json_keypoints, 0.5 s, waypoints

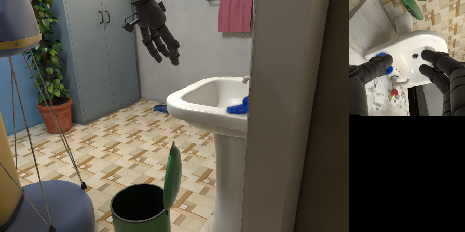R 637 -397 956, 38 24 -89, -35 93 10, 50, tips 0 -37 177, 15 35 178, -15 35 178. Camera 485 -1233 1084, 18 92 -36, 98 -21 -3
{"arm": {"points": [591.6, -426.3, 1062.7, 649.5, -429.8, 952.0, 624.8, -364.6, 959.2], "thumb": [0.0, -37.3, 176.7], "index": [15.2, 35.4, 178.0], "middle": [-15.2, 35.4, 178.0]}}

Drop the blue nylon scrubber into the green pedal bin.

{"arm": {"points": [632.2, -282.9, 1136.1, 714.9, -280.6, 1042.4, 668.4, -230.3, 1028.7], "thumb": [0.0, -37.0, 176.6], "index": [15.2, 35.5, 177.9], "middle": [-15.2, 35.5, 177.9]}}
